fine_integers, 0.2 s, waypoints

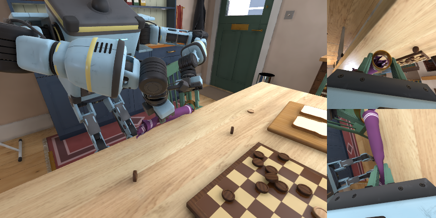R 521 -37 85, -30 39 -87, 92 -12 -38, 14. L 515 142 65, 50 -49 -72, 85 43 30, 50. Base. Camera 882 -373 388, -63 61 -48, 70 71 -1
52100,-3656,8522,-20323,-16589,-153,1394,51526,14239,6477,13604,19474,-1633,4992,0,0,0

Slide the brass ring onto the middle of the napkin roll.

52131,-3693,8529,-20312,-16584,-172,32,52355,14184,6694,14115,19362,-1603,4031,8,-14,-1
